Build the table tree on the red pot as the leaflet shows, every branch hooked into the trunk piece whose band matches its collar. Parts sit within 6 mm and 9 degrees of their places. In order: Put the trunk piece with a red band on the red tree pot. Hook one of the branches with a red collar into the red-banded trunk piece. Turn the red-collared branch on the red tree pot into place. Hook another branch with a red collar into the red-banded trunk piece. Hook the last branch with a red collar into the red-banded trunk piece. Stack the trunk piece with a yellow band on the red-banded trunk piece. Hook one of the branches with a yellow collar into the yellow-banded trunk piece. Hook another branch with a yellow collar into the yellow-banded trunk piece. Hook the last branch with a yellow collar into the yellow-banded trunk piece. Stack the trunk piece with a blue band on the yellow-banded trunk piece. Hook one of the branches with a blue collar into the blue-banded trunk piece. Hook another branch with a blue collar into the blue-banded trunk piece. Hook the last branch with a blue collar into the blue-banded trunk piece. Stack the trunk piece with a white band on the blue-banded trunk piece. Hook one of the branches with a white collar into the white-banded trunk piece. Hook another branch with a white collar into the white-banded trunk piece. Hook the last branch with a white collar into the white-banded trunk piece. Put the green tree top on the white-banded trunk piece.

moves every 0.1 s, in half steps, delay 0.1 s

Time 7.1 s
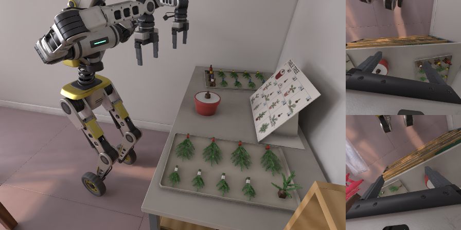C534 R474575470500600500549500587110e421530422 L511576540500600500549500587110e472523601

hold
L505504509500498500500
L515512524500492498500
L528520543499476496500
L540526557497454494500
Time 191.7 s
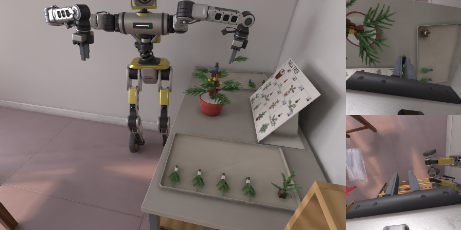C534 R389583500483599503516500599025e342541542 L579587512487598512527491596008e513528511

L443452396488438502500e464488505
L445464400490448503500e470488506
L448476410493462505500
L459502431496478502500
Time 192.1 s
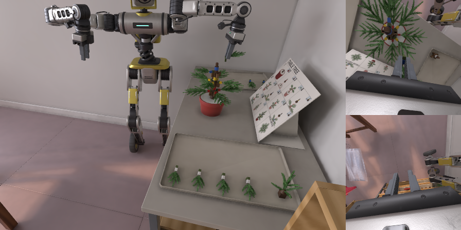C534 R389583500483599503516500599025e342541542 L566577490484599499487499599008e506526512

L472524455498490500500
L485536478498496500500
L495534495
L500522500
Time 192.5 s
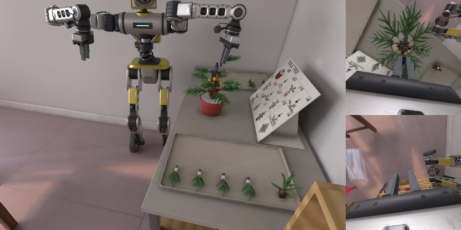C534 R389583500484599503516500599025e342541542 L561582482483598496479500598008e503530511

hold
hold
hold
L500502500
L498506500
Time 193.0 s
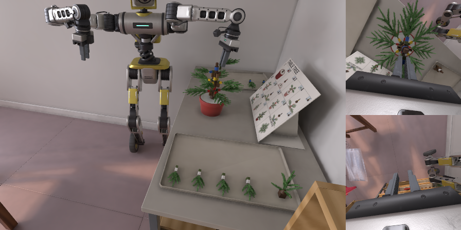C534 R389583500484599503516500599025e342541542 L561584482483599496479500598008e503531510

L498510500
L498512500
L500512500
L500512500
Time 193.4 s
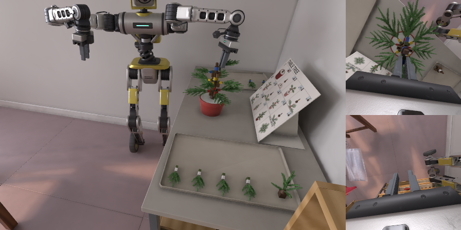C534 R389583500484599503516500599025e342541542 L560586482483598496480500598008e502532510

L500512500
L500512500
L500510500
L500510500
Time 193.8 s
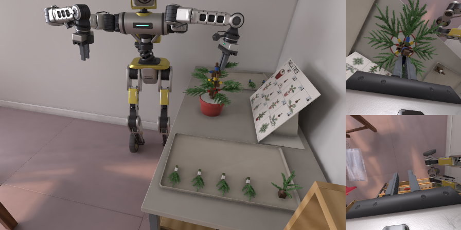C534 R389583500484599503516500599025e342541542 L561588482483599496479500598008e502533510

L500510500
L502512500
L502510500
hold
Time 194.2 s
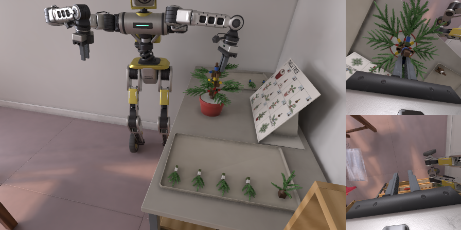C534 R389583500484599503516500599025e342541542 L561591482483598496480500598008e503534509

hold
hold
L500500500502502498517
hold
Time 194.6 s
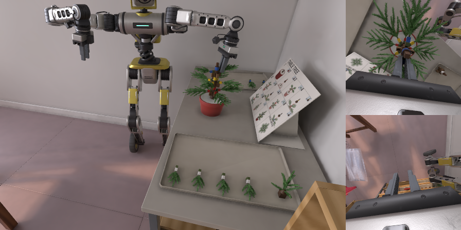C534 R389583500484599503516500599025e342541542 L561591482483599496480500598009e502534509

L500500500500500500500
hold
hold
hold
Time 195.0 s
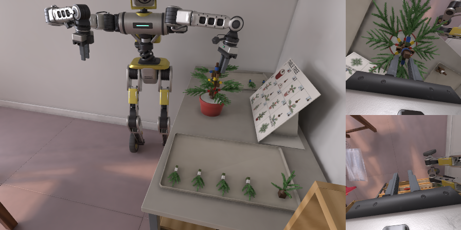C534 R389583500483599503516500599025e342541542 L561591482484599497480500598025e502534509

L502480502
L506458503e507474507
L516438512502506500500e515464510
L527432525502512500500e526464511
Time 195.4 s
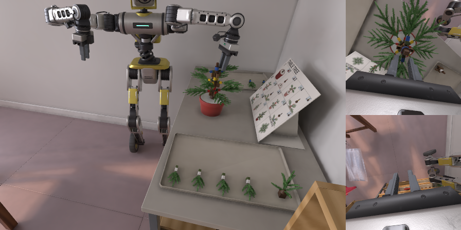C534 R389583500484599503516500599025e342541542 L562585482484599497481500598025e504530510

L548446544504522498500e537470509
L565466564506534497500
L577492579510546499500
L582512588510554499500
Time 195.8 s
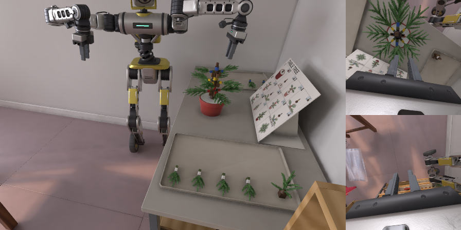C534 R389583500484599503516500599025e342541542 L573575493485599503501497600025e514525512

L584528592512558500500
L582534592512560502500e563506506
L582538590513560504500e566506510
L582538590513558506500e566512512
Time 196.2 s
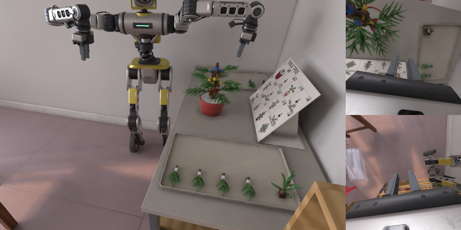C534 R389583500484599503516500599025e342541542 L592581513489598518542489590025e528527513

L582538590513556508500e568518516
L582538590515556508500e569518519
L582540590515558510500e569526521
L580542589516558514500e570530525
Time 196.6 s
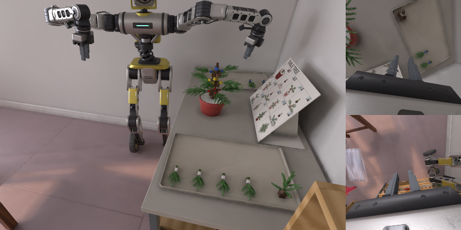C534 R389584500484599503516500599025e342541542 L610589532493594532576484563025e544531517

L578550587516554516500e572534531
L573560583516554516500
L566572578516554518500
L559582569517552520500
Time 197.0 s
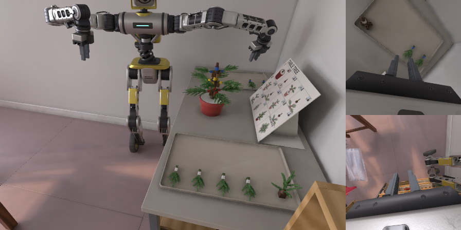C534 R389583500484599503516500599025e342541542 L626601551497589545596490525025e559540523

L547596556515546520500e544580527
L534604546512536517500
L520598532509524509500
L508584519504512503500
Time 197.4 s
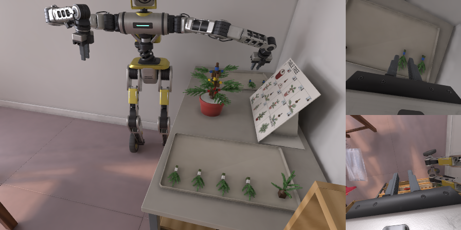C534 R389583500484599503516500599025e342541542 L635619561500584554600502496025e566553528

L501562508
L501542504
L500522500
hold
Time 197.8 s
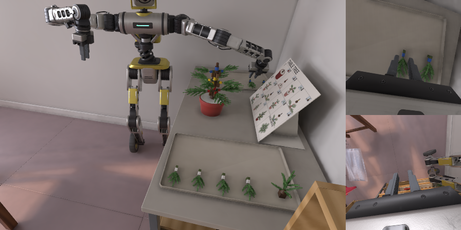C534 R389583500484599503516500599025e342541542 L637634564502583556600504491025e568564531

hold
hold
hold
L501512508500500502500
L502526518
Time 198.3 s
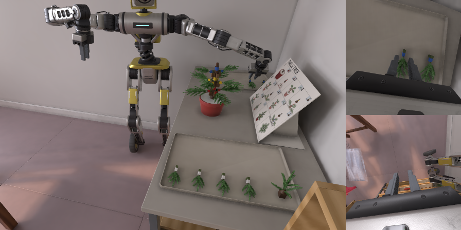C534 R389583500484599503516500599025e342541542 L636634564502583556600504491025e568564532

L503534526
L502534528498502500500
L501528520e501526508
L502518512e499524506
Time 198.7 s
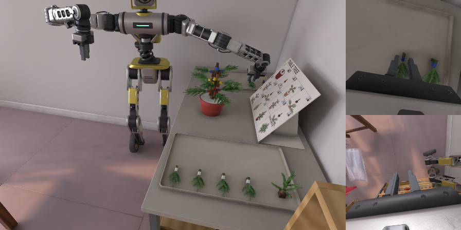C534 R389583500484599503516500599025e342541542 L637641570502583555599505490025e569569535

L501510504
hold
hold
L500498500500500500475
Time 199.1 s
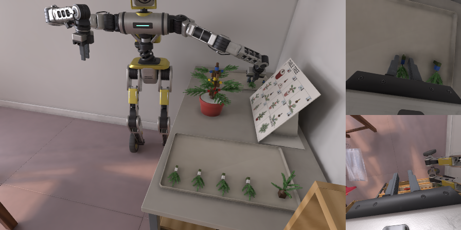C534 R389583500484599503516500599025e342541542 L637643571502583555599505490025e569571535

hold
L500500500
hold
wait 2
L500480500
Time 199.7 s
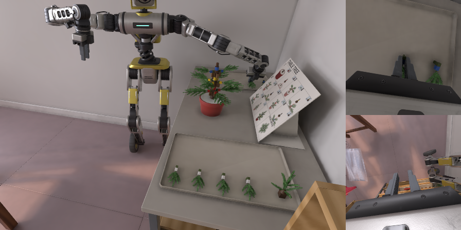C534 R389583500484599503516500599025e342541542 L637643571502583555599505490008e569571535

L500456500
L498426496
L495404493498498498500
L488392485496496499500e482426470
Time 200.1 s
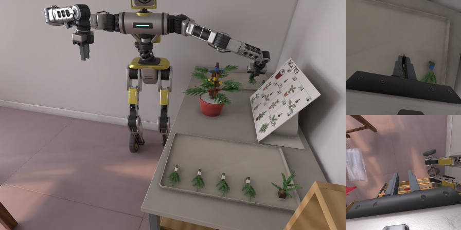C534 R389583500483599503516500599025e342541542 L637634570502583555599504490008e568565532

L481388478494494499500
L474388467492494499500
L466394458492494499500
L457404445492492497500
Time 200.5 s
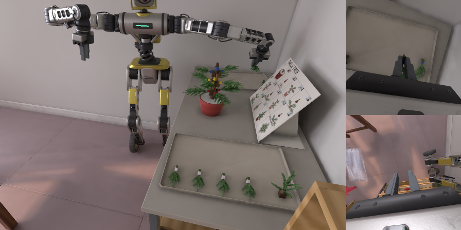C534 R389583500483599503516500599025e342541542 L633610566501586551600503493008e563550525

L450416436490492497500e446442469
L440428427490492499500e438448470
L435440419492492499500e436460470
L431452414492492499500
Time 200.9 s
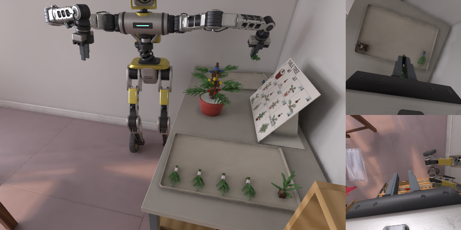C534 R389584500483599503516500599025e342541542 L620590550500590543600500499008e547536517

L428460410490494499500
L428464410490494499500
L428464410490492499500
L428464410490492499500e436478490
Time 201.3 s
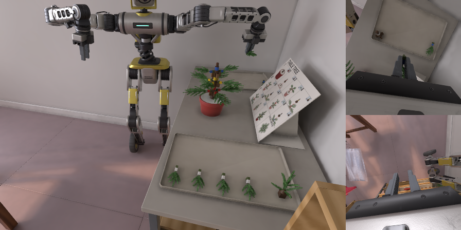C534 R389583500483599503516500599025e342541542 L605581531500593537600499504008e531531512

L428462410490492499500e439478494
L428462410492492499500e443484495
L428464410492492499500e449486498
L428464410490494501500
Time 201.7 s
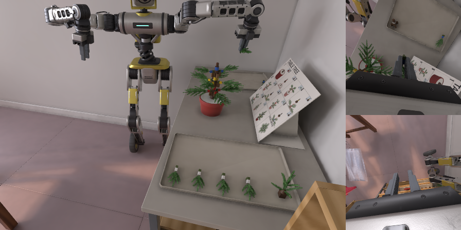C534 R389583500483599503516500599025e342541542 L589573512499595531599498510008e518527511

L428462410488494502500
L428466408490492499500
L428474408490492499500e469484506
L428490412492494501500e471482510
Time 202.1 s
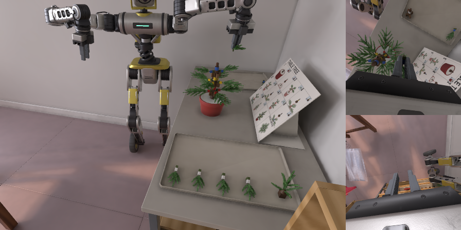C534 R389583500483599503516500599025e342541542 L573565492498597523599499516008e510525512

L433506418492494501500e478496503
L445530434494494501500e479516495
L460552453494496501500e477526491
L474568471e477530491
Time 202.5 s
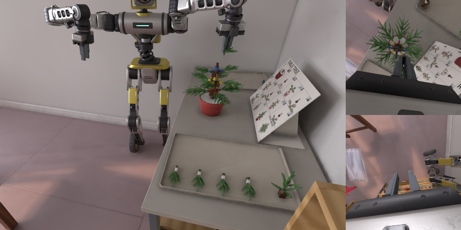C534 R389583500483599503516500599025e342541542 L559569477496598519598500520008e505527511

L486572488
L494558497
L498540500
L500520500
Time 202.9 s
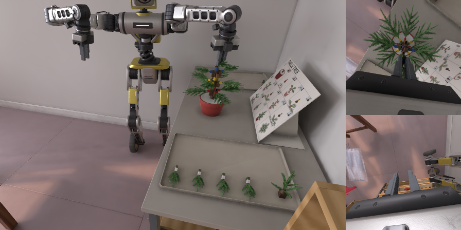C534 R389583500483599503516500599025e342541542 L556582474496598517598500520008e502533510

hold
hold
L500500502
L500504502500500498500
L501506504
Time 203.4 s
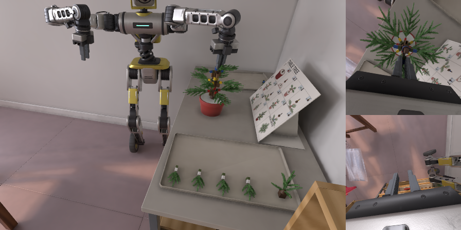C534 R389583500484599503516500599025e342541542 L556584474496598517598500520008e501533510

L502508504498500498500
L502508504
L500508502
L500510500
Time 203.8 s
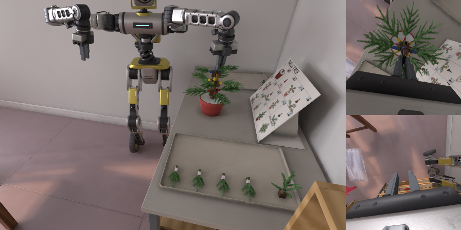C534 R389583500484599503516500599025e342541542 L556585475497599516598499520008e500534510

L500512500
L500512500
L498512500
L500500500
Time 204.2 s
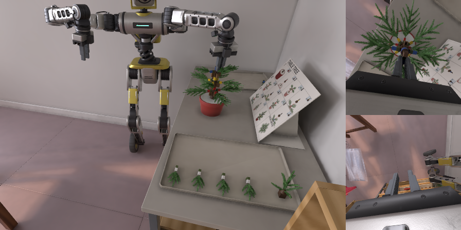C534 R389583500484599503516500599025e342541542 L557587475498599516598499520008e500535509

L500500500
hold
hold
hold
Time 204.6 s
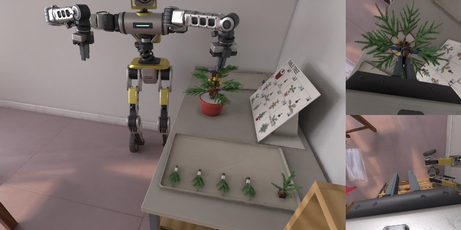C534 R389584500484599503516500599025e342541542 L556587475497599516598499520008e500535509

hold
L500490498
L498482498502500502500
L498482498
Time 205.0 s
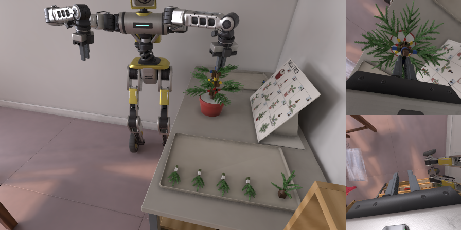C534 R389583500484599503516500599025e342541542 L556586475497599516598499520008e501534510

L499490496
L499496496
hold
hold
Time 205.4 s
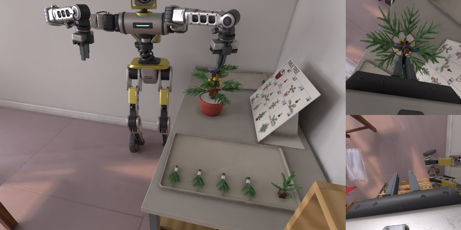C534 R389583500484599503516500599025e342541542 L556584474497598517598500520008e501534510

hold
L500504502
L502506502
L502508502
L501508504
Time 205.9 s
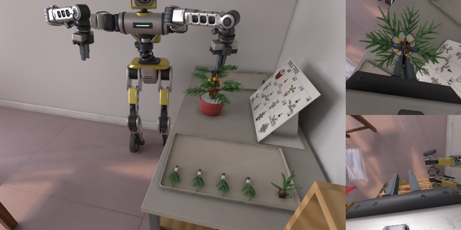C534 R389583500484599503516500599025e342541542 L556585474497598517598500520008e501534509

L500510502
L500510500
L500510500
L500510500
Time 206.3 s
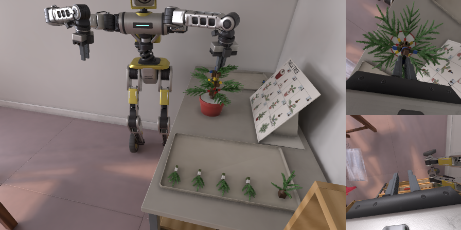C534 R389583500483599503516500599025e342541542 L556587475497598517598500520008e501535509

L500512500
L500512500
L500512500
L500510500
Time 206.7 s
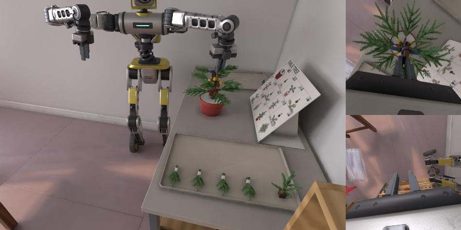C534 R389583500484599503516500599025e342541542 L556589475497598517598500520008e501537509

L500510500
L500510500
hold
L498502500
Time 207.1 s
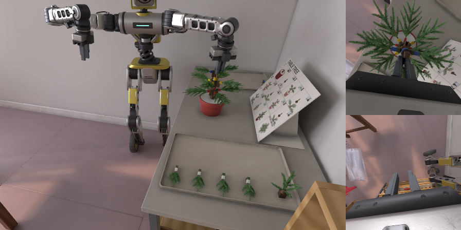C534 R389583500484599503516500599025e342541542 L556591475497598517598500520008e501537509

hold
L500502500
L500502500498500500517
hold
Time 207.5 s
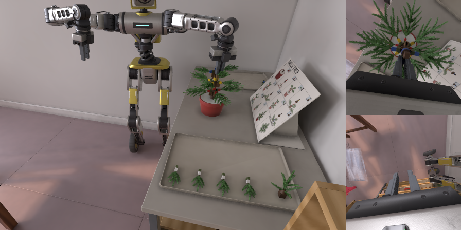C534 R389583500484599503516500599025e342541542 L556591475497598517598500520008e500537509

hold
hold
hold
hold
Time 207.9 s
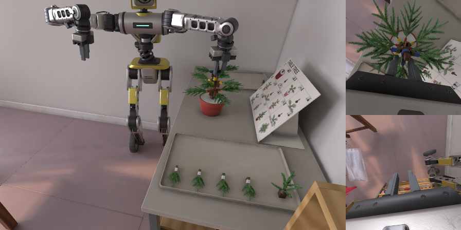C534 R389583500484599503516500599025e342541542 L556591475497599516598500520025e500537509

L502480498
L503458496
L512438502502500500500e519468506
L524432511504502499500e527466507
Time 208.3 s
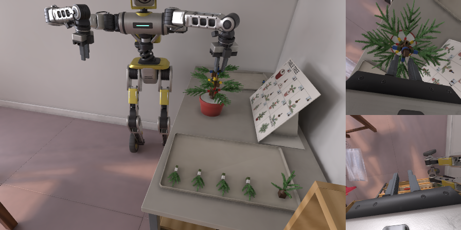C534 R389583500484599503516500599025e342540542 L557584474497599517598500520025e502534509

L542442529504504498500e529470506
L560462547506506497500
L577486565509510495500
L588504576511512495500
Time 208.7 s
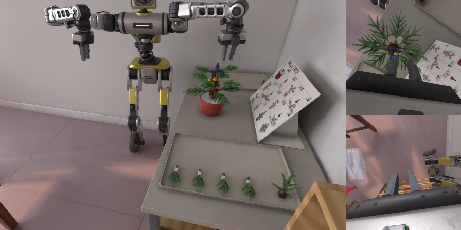C534 R389583500484599503516500599025e342541542 L570575484500598521599497515025e509529510

L591520581513512492500
L591528581513514492500e540512497
L589532581513514492500e542512499
L589532581513514494500
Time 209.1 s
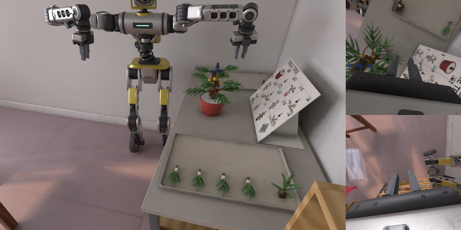C534 R389583500484599503516500599025e342541542 L589580501507595530599491505025e518532509

L589532581515512494500
L589532580515512494500
L587532580515514494500
L587532580513514494500e560522511
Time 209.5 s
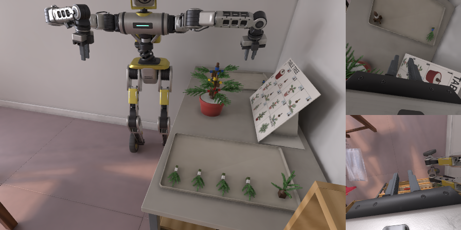C534 R389583500484599503516500599025e342541542 L609587518514591539599487494025e530538510

L589532580513512492500e560522515
L589532580515512494500e563530518
L589534580515512494500e563536522
L586538578515512494500e566536528
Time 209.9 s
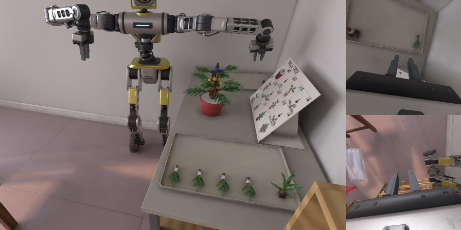C534 R389583500484599503516500599025e342540542 L629594535522585547597484483025e544544514

L582546576516512496500
L580554573516512496500
L573566567516512496500
L566578562516512496500
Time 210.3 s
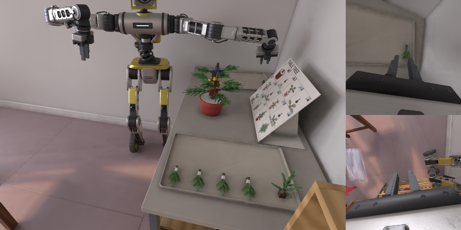C534 R389583500484599503516500599025e342541542 L646606551528578555595485473025e558555522

L553592552512510497500
L539600539510508497500
L525594525e523556541
L514580516
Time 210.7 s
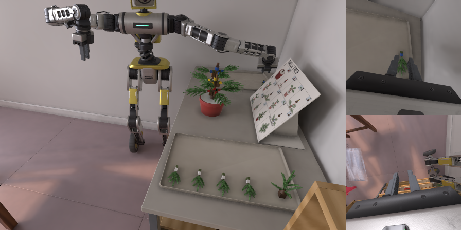C534 R389583500484599503516500599025e342541542 L655626560533573559593485466025e567570531

L507560509
L502542504
L500520500
L500506500
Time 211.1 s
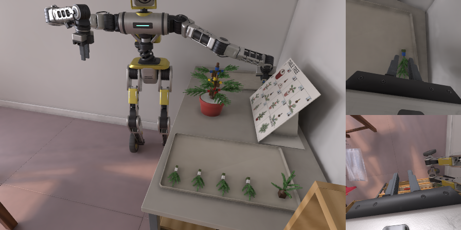C534 R389583500484599503516500599025e342541542 L656635562533573559593485466025e569575536

hold
hold
L505508511
L513518523
L516528530
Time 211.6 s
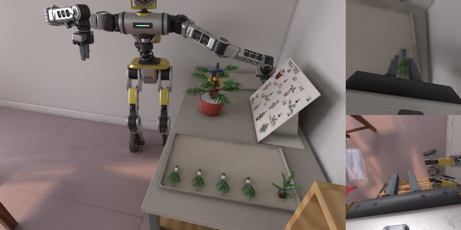C534 R389584500484599503516500599025e342541542 L657637563533574559593485466025e570577539

L516530530
L513524525500502498500
L508516515
L505508505500500500500
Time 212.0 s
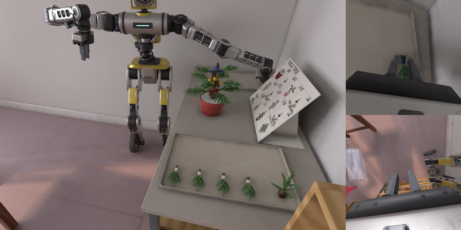C534 R389583500484599503516500599025e342541542 L660642569534573559593484466025e573580546

hold
hold
L498500500500500500475
hold
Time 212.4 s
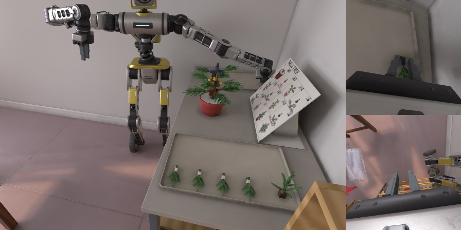C534 R389583500484599503516500599025e342541542 L661643569534573559593484466024e574580547

hold
hold
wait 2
L502484500
L500464498
